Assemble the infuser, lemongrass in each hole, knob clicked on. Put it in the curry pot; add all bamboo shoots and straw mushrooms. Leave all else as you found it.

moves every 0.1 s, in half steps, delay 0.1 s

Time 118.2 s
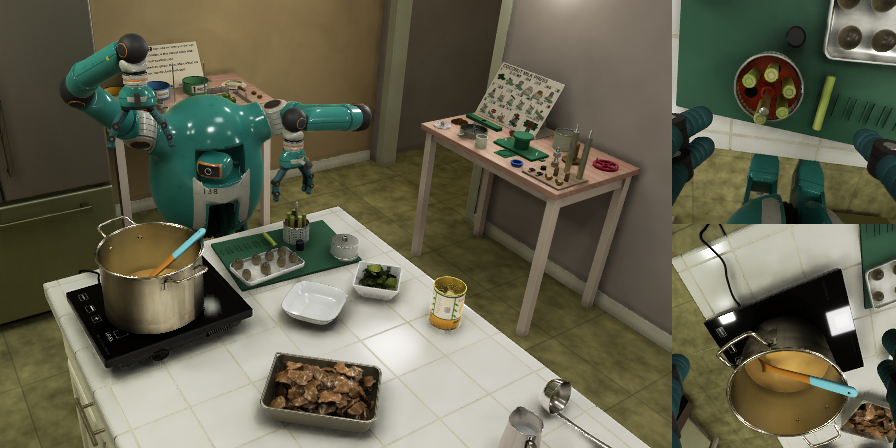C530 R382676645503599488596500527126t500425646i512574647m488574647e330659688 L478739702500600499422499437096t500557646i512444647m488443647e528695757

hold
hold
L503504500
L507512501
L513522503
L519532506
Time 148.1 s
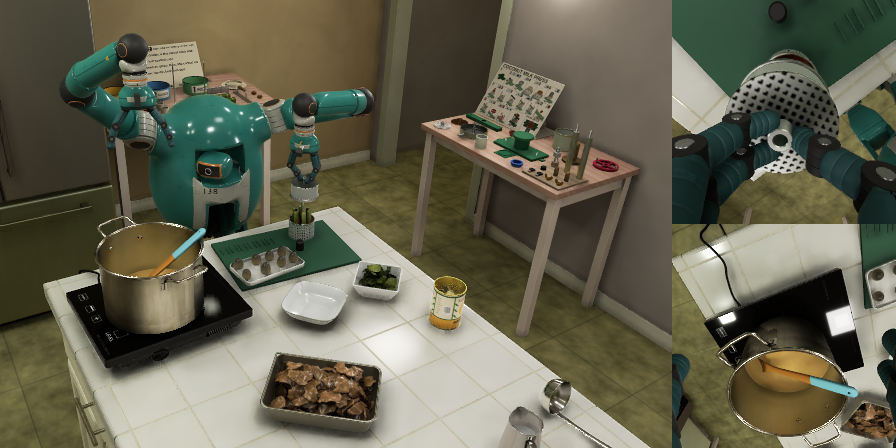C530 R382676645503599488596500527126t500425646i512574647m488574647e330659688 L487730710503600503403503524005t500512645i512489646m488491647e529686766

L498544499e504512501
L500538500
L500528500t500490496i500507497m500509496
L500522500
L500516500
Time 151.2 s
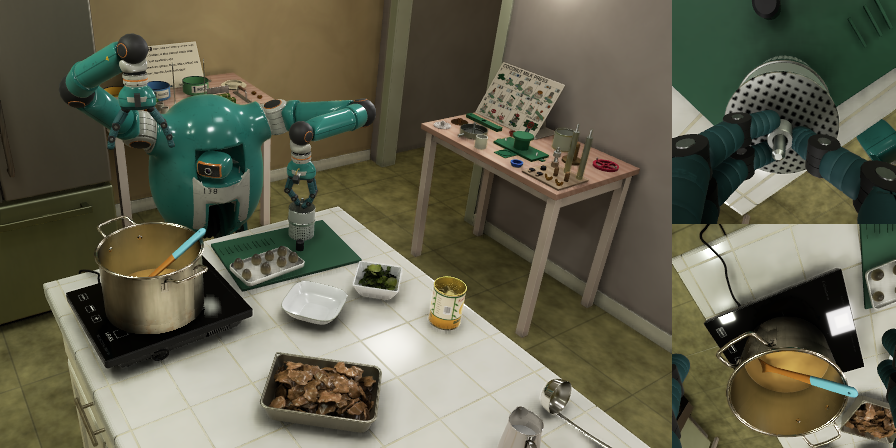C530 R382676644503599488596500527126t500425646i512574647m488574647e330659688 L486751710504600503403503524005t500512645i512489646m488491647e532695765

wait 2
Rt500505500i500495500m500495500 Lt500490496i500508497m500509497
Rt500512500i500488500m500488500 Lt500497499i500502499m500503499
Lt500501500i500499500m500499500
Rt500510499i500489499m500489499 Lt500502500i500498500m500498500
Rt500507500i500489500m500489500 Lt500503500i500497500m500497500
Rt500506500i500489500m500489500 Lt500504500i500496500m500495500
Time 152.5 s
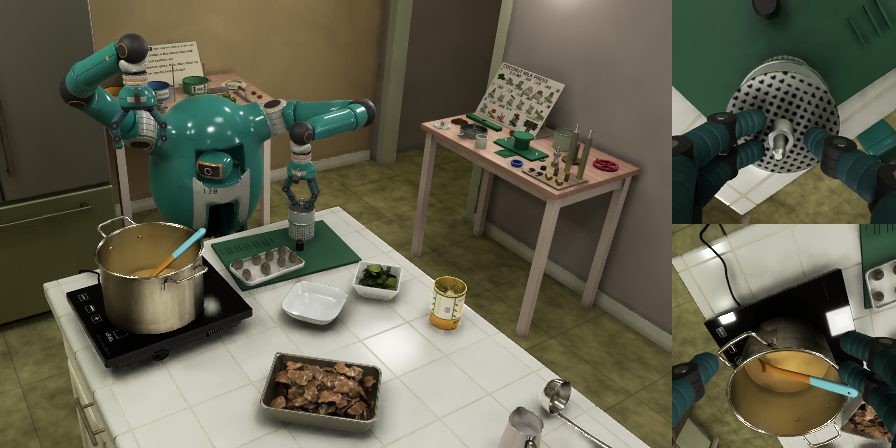C530 R382676645503599488596500527080t500447646i512544647m488544647e330659688 L486751710504600503403503524027t500524645i512479646m488479646e532694765

Rt500509500i500488500m500488500
Rt500509500i500488500m500488500 Lt500501501
Rt500509500i500495500m500495500 Lt500500501
Rt500511500i500495500m500495500 Lt500499501
Rt500512500 Lt500498500
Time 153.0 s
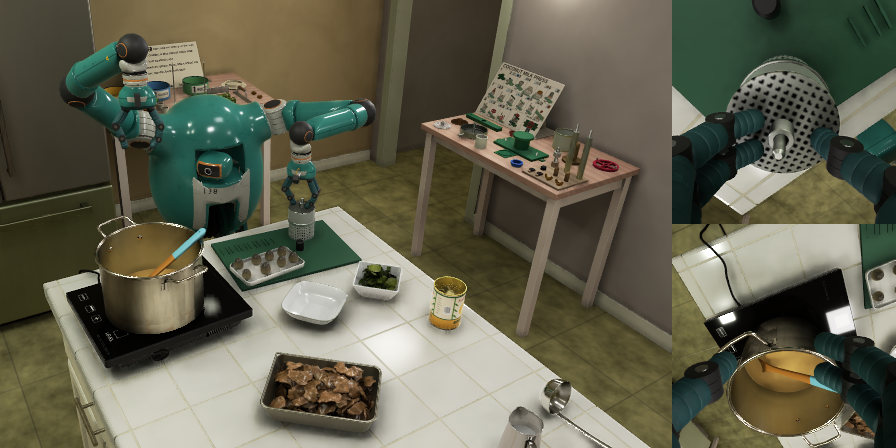C530 R382676645503599488596500527051t500460646i512528647m488528647e330659688 L486750710504600503403503524031t500527645i512479646m488479646e532694765

Rt500502500 Lt500498500
Rt500513496i500488497m500488497 Lt500497500
Rt500505500i500499500m500499500 Lt500497500
Rt500515496i500491497m500491497 Lt500497500
Rt500499501i500505501m500505501
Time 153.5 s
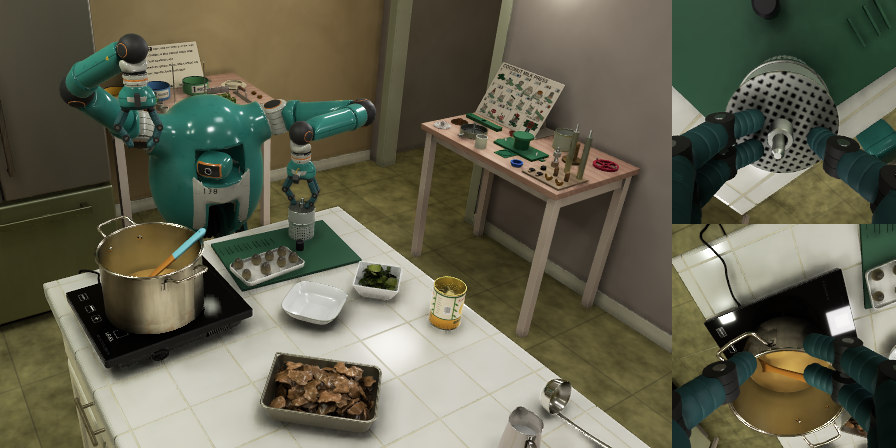C530 R382676645503599488596500527028t500475644i512520646m488520646e330659688 L486750710504600503403503524028t500524646i512479646m488479646e532694765

hold
L500500500
L500492500t500499500
L500478500
L502460501
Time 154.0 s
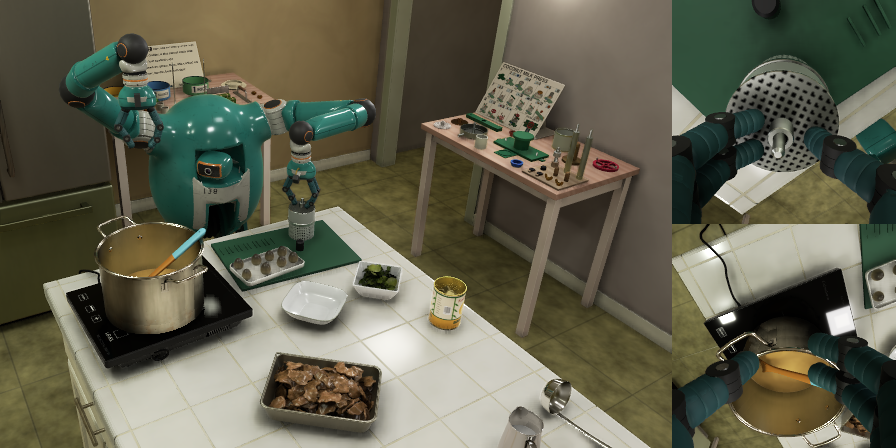C530 R383676644503599488596500527033t500474645i512524646m488524646e330659688 L486750710504600504403503524027t500522646i512479646m488479646e531694765

L502450504499496502500
L504452511499488502500
L509458518496478502500
L512468526495470503500
L512474529495466506500
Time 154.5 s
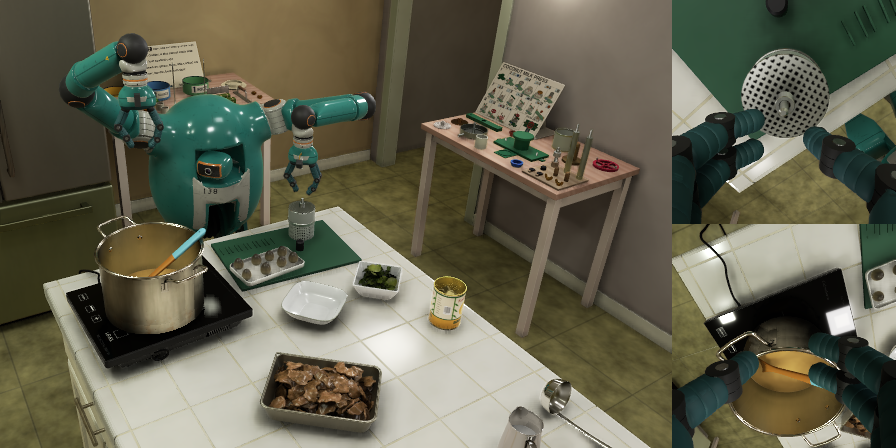C530 R382676644503599488596500527034t500474645i512525646m488525646e330659688 L486739711503600502402502517026t500522646i512479646m488479646e532689769

L514474530495464506500
L514474530493464505500
L514476530493464505500
L514476530493464505500
L514476530493464505500
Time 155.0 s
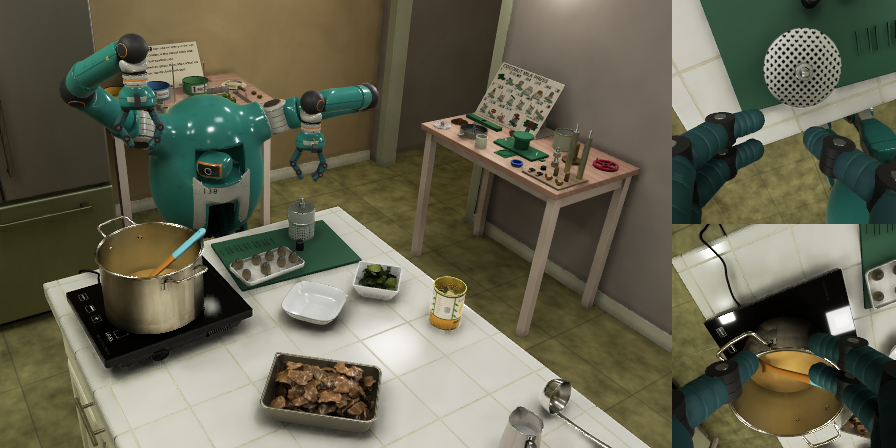C530 R382676644503599488596500527034t500474645i512525646m488525646e330659688 L490731720498600495402497480026t500522646i512479646m488479646e534686783

L514476530495464506500
L512474532495464506500e499486554
L512476532493464505500
L514476530493464505500
L514476530495464503500
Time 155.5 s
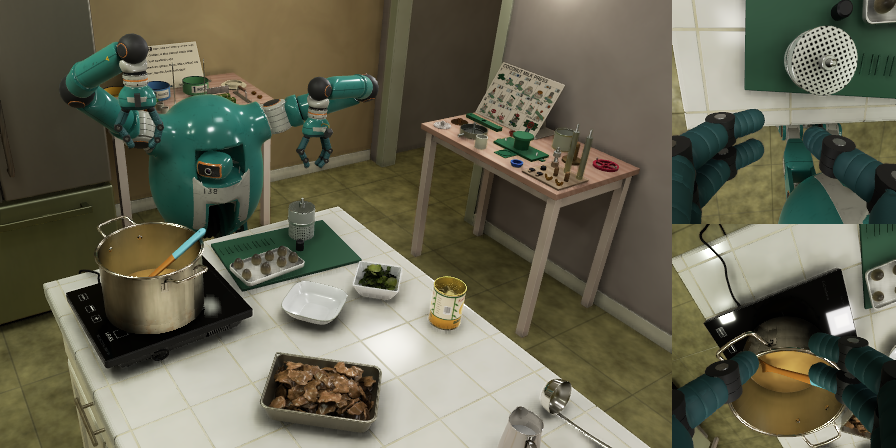C530 R383676644503599488596500527034t500474645i512525646m488525646e330659688 L494724728496599488413491451026t500522646i512479646m488479646e535683798

L514474530496464505500
L514474530495464506500
L512476532493464505500
L512476532493464505500
L514476530493464505500
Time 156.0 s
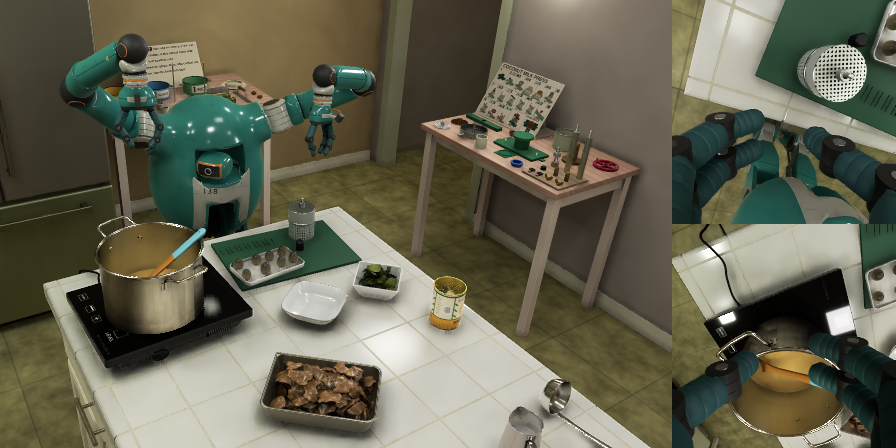C530 R382676644503599488596500527034t500474645i512525646m488525646e330659688 L498717737497598480439483423026t500522646i512479646m488479646e533683811

L514476530493464505500
L511476530495464506500
L512476529495464506500
L512476529493466505500
L511478528495468503500
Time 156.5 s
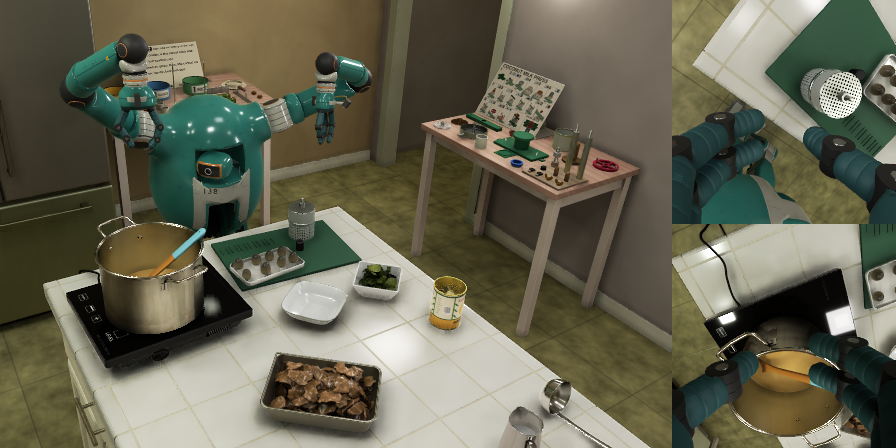C530 R382676644503599488596500527034t500474645i512525646m488525646e330659688 L501710745500596473470475408026t500522646i512479646m488479646e530684822

L509484521497476503500
L507490511499486502500
L502496504499494502500
hold
L500500500
